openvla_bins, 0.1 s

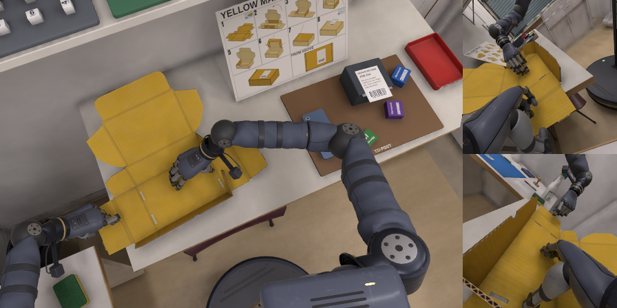R -111 73 1115, -4 35 94, -89 42 -19, 96, tips 15 -11 123, 21 104 125, 5 102 126, -12 105 122, -28 102 104. L -362 213 1059, 7 31 95, -87 49 -10, 30, tips 16 -16 107, 16 -78 107, 6 -43 74, -10 -40 66, -22 -39 60. Base. Camera 1945, 0 -35 -94

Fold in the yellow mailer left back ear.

128 128 128 128 128 128 255 128 128 128 128 128 128 128 128 128 128 128 128 128 128 128 129 129 130 128 128 128 79 128 128 128 128 128 128 128 128 128 128 128 128 128 128 128 128 128 128
